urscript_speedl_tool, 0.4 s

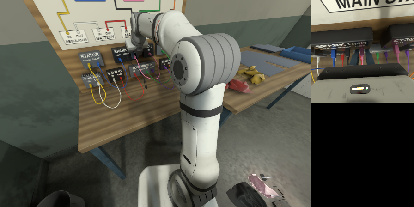R -126 237 660, -29 77 57, 89 0 46, 20. Base. Camera 1255, 0 70 71, 100 0 0

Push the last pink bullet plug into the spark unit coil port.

speedl(in_tool([-0.027, 0.000, -0.167, -0.01, -0.09, 0.02]), a=5)
rq_move(118)
set_base([0.000, 0.000, 0.000])
